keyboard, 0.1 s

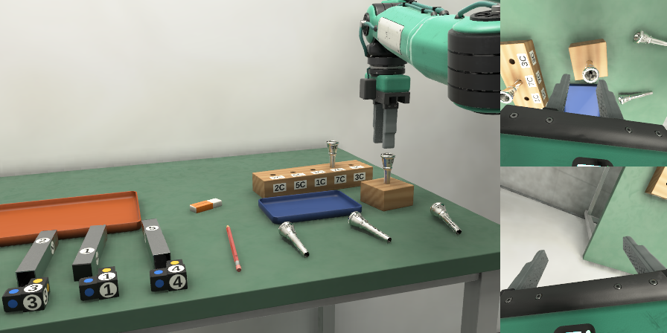R 361 52 1278, -4 100 -2, -69 -4 -72, 110. L 244 195 930, -1 100 0, 10 0 -100, 39. Camera 319, -1 25 97, 100 3 0

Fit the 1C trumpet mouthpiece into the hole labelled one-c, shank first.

L> s1
